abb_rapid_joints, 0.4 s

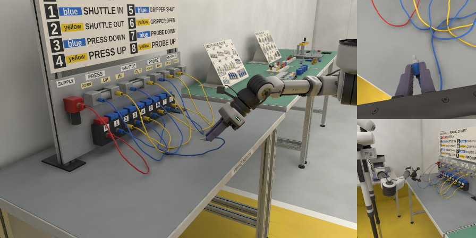R joints 86 77 -96 144 -121 55 27, 644 31 94, 57 42 -71, 59 -81 -1, 13. Torso joints 681. Base. Camera 231 880 488, 50 -80 -33, -85 -53 -3
MoveAbsJ [86.3,77.5,-96.4,144.2,-121.0,54.8,27.1], vmax, fine, tool0;
g_MoveTo 13.4;
Set_torso [681.3];
Set_base [0.0,0.0,0.0];

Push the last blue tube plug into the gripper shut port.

MoveAbsJ [95.5,82.7,-87.9,143.3,-111.0,55.4,26.1], vmax, fine, tool0;
g_MoveTo 0.0;
Set_base [0.2,0.0,0.0];
